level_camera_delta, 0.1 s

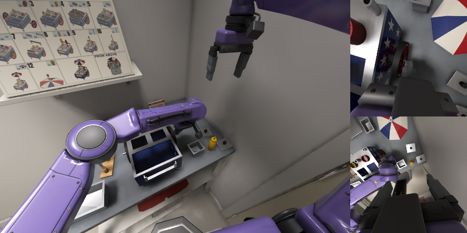R 166 166 389, 0 100 0, 98 0 21, 94. L 8 484 399, -33 92 21, 85 20 49, 0. Base. Head -12 43. Camera 572, 0 68 73, 100 0 0

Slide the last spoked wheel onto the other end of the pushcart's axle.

R500500500 L488511499500500500501 B500500500
